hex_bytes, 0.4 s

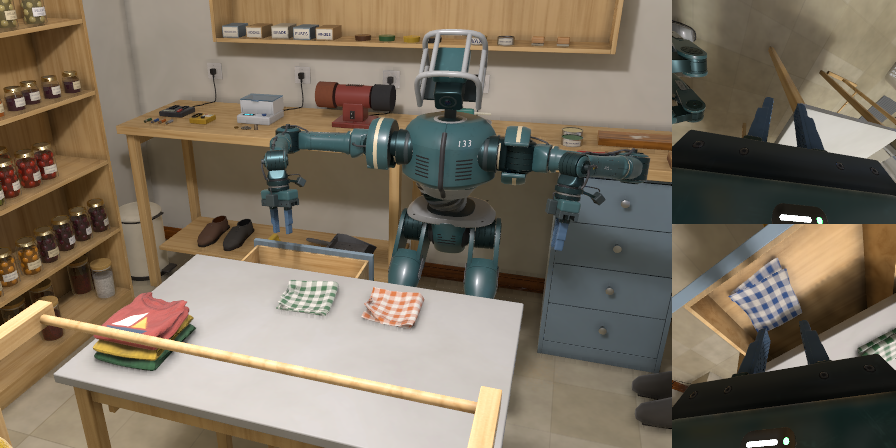R -179 797 1738, 5 98 -21, 81 -17 -57, 40. L 560 738 1479, -16 96 -22, -12 -24 -96, 29. Base. Camera 1661, -1 41 91, 100 2 0

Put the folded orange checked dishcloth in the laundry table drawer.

7A1A0D8CB7567D87DBA21800800800800800800BCA800800800
